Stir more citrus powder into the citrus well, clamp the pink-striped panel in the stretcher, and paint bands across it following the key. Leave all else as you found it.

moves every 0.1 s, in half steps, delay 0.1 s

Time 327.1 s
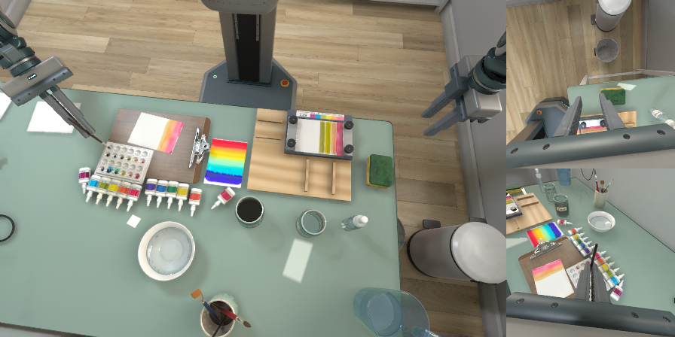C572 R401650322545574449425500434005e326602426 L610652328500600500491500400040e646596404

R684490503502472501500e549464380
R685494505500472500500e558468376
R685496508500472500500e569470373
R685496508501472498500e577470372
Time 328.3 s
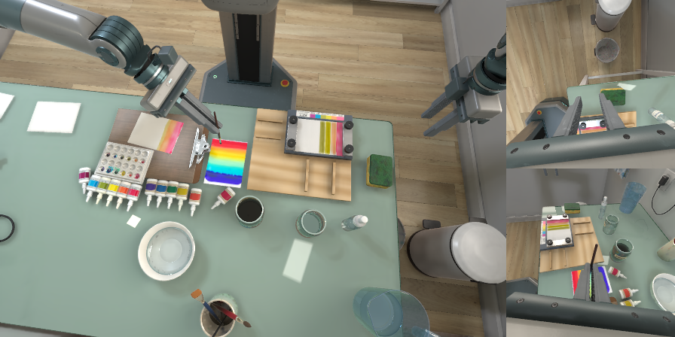C572 R484648324561574473460501409005e366590372 L610653328500600500491500400040e646596404

R680496508498472496500
R680496508497472495500
R680496508497472495500
R675496507497474495500e649524439
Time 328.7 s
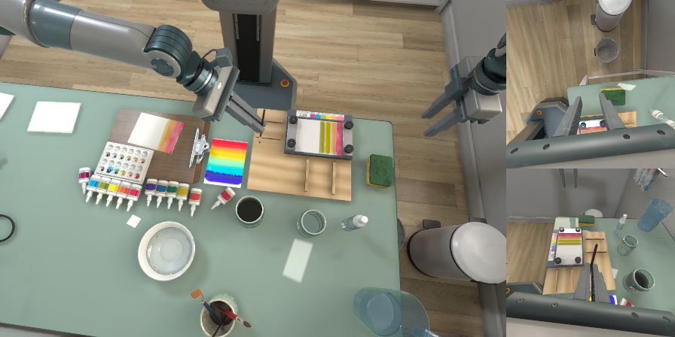C572 R507648324565574481472501404005e383591363 L610653328500600500491500400040e646596404

R664506505498476493500e640530449
R645518503498480493500e630536459
R618538498e609546468
R590554494498492496500
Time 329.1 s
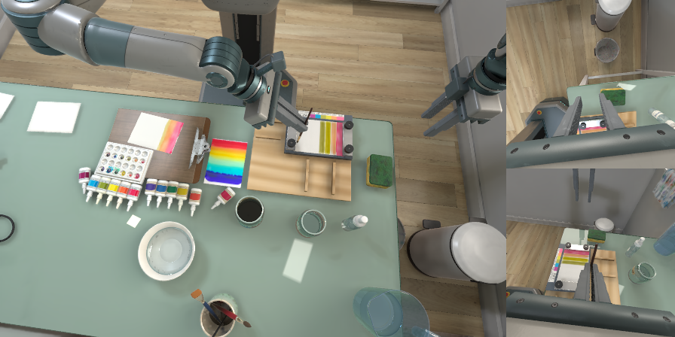C572 R536649325569572491486501401005e408597353 L610653328500600500491500400040e646596404

R563562492
R546558494
R529540496
R514524499
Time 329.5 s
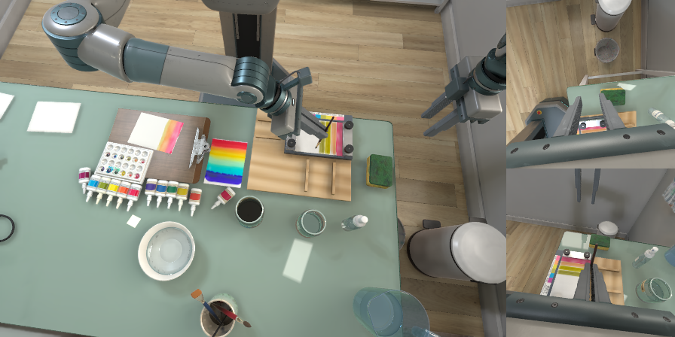C572 R546658324570571492489500401005e417603351 L610653328500600500491500400040e646596404

hold
hold
R499498502
hold
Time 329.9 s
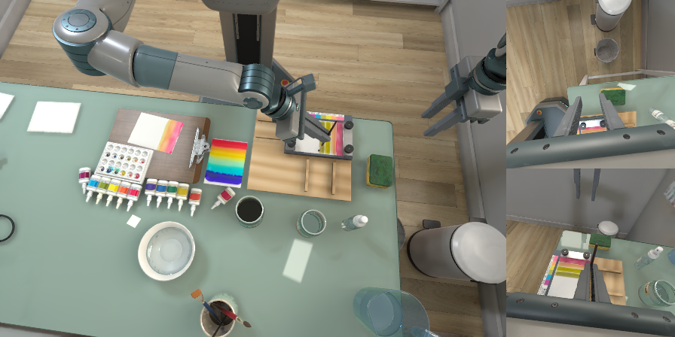C572 R547660323570571492488500401005e418604351 L610653328500600500491500400040e646596404

R499498502
R499504502
R496510502
R496514502
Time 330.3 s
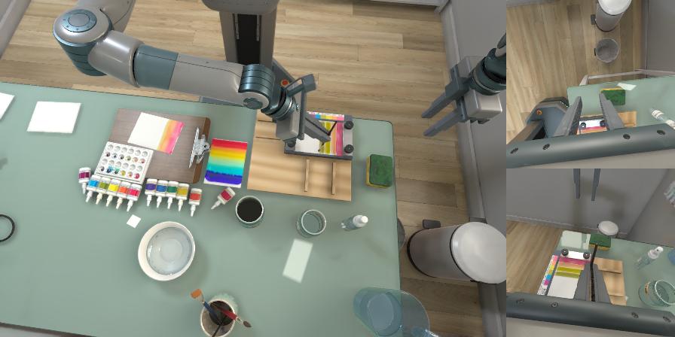C572 R548661323570571492488500401005e418604351 L610653328500600500491500400040e646596404

R497512503
R497508503
R499504504
R502504517
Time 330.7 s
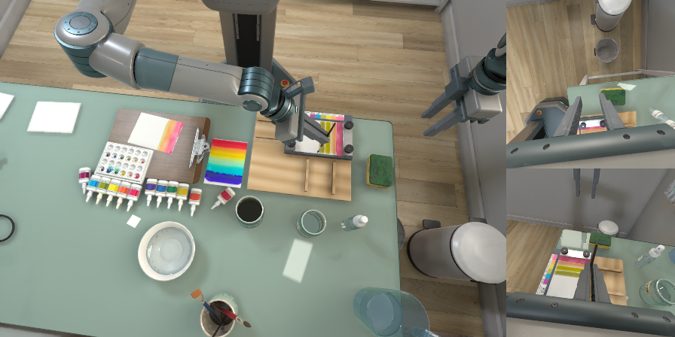C572 R547662323571570492488500401005e418605351 L610653328500600500491500400040e646596404

R503504531
R506504546
R505504556
R506504562
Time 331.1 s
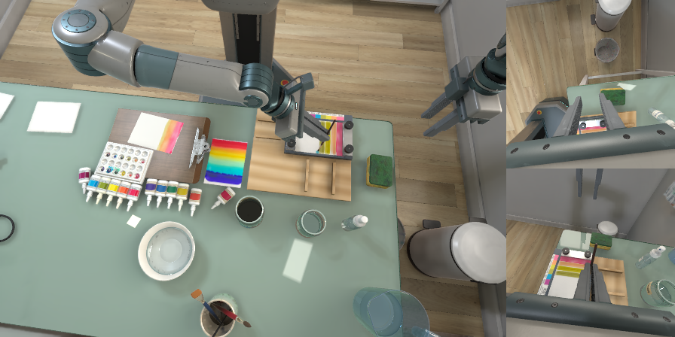C572 R548662326571570490488498401005e417603351 L610653328500600500491500400040e646596404

R505504563
R505504563
R506504562
R506504562e510486500
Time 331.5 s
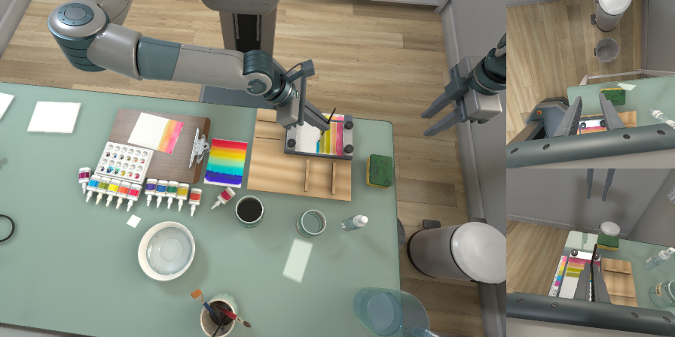C572 R549662335571570490488499401005e418600351 L610653328500600500491500400040e646596404

R506504562e514482501
R505504563e514484501
R506504562e516494500
R504506561
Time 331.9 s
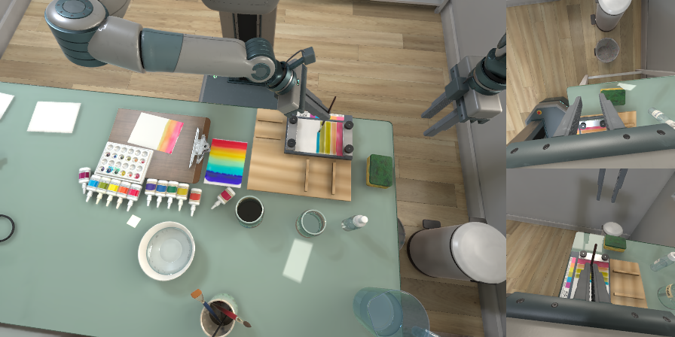C572 R550662342571570490488498401005e418598351 L610653328500600500491500400040e646596404

R504504555
R503504544
R501504530
R500500516
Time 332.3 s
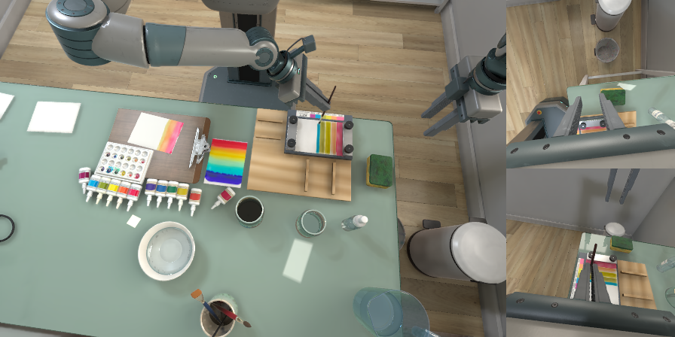C572 R550662349571570490488498401005e420598351 L610653328500600500491500400040e646596404

R498494509
R492494506
R488494505
R486496504
